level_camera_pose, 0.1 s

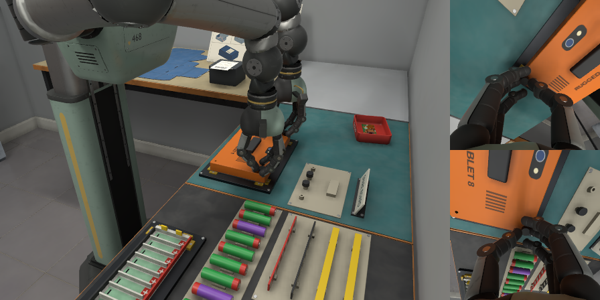R 77 414 645, 4 100 0, 100 -3 -6, 12, tips 0 -14 145, 23 3 144, 0 15 147, -23 1 145. L 160 412 825, 3 100 1, -99 3 -17, 10, tips 0 14 144, 23 0 145, 0 -15 147, -23 -1 145. Base. Camera 467, -1 50 86, 100 1 0
R519604411504600500600497494012t500500500i500500500m500500500r500500500 L540603456503600501401503483010t500500500i500500500m500500500r500500500 B500500500

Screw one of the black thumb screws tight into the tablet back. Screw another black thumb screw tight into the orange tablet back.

R520603411504600500600496492013t500499500m500501500r500501500 L540603456503600501401503485011t500500499i500499500m500499500r500499500
